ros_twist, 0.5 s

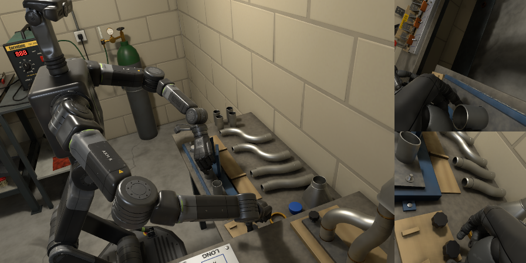R 466 -441 53, 0 0 -100, 71 71 0, 21, tips 15 21 125, 16 71 126, 6 43 74, -10 40 66, -22 39 60. L 417 -126 79, 26 -14 -96, 50 87 1, 20, tips 14 -22 124, 15 -70 125, 7 -45 63, -10 -43 56, -22 -42 51. Base. Camera 181 -1060 876, 19 82 -53, 94 -31 -13

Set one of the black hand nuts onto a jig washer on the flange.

right_twist: {linear: {x: -0.001, y: 0.001, z: -0.020}, angular: {x: 0.00, y: 0.00, z: 0.00}}
right_gripper: {position: 0.011}
right_thumb: {thumb_x: -0.001, thumb_y: 0.010, thumb_z: 0.000}
right_index: {index_x: -0.001, index_y: -0.008, index_z: 0.000}
right_middle: {middle_x: 0.000, middle_y: 0.000, middle_z: 0.000}
right_ring: {ring_x: 0.000, ring_y: 0.000, ring_z: 0.000}
right_little: {little_x: 0.000, little_y: 0.000, little_z: 0.000}
left_twist: {linear: {x: -0.018, y: 0.018, z: 0.060}, angular: {x: 0.00, y: 0.00, z: 0.00}}
left_gripper: {position: 0.030}
left_thumb: {thumb_x: 0.000, thumb_y: 0.016, thumb_z: 0.001}
left_index: {index_x: -0.001, index_y: -0.020, index_z: 0.001}
left_middle: {middle_x: 0.000, middle_y: 0.001, middle_z: 0.006}
left_ring: {ring_x: 0.000, ring_y: 0.003, ring_z: 0.003}
left_little: {little_x: 0.000, little_y: 0.000, little_z: 0.000}
cmd_vel: {linear: {x: 0.000, y: 0.000}, angular: {z: 0.000}}
